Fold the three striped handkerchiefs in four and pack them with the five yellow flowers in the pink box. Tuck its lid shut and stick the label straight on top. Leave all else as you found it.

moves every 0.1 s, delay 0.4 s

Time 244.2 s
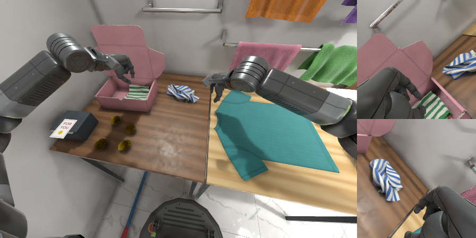C552 R536591355498599513487486598023t515519624i516571625m506543574r490540566l479539559e605559279 L448575365509597523464524410007t515469624i515437626m506456574r490460566l479460559e379559282 E508542

R491516525497500500500t500501500i500499500m500499500r499500500l501500500 L508497488499506501500
R493513519i500502500m500500501 L507497490499505500500
R496508512499500500500i500504501m500500501r500500501l500500501 L505498493499504500500
hold
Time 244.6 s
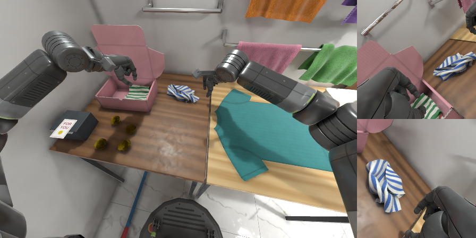C552 R531596368500600507486493599021t515521624i515571625m506544574r490540566l478539559e593560287 L452574359511598519454522414007t515469624i515437626m506456574r490460566l479460559e379559281 E508542

L501499499
R500498499
hold
R500499499
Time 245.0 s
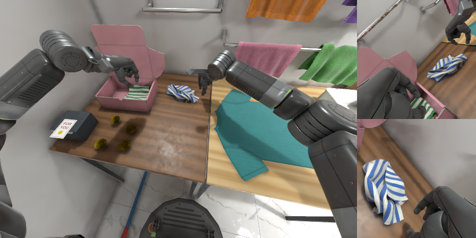C553 R528602376500600503486497599019t515522624i515570625m506544574r490540566l479539559e584562291 L454573355512598517448521417007t515469624i515437626m506456574r490460566l479460559e378559281 E508542

hold
R502499499 L501499498
hold
hold
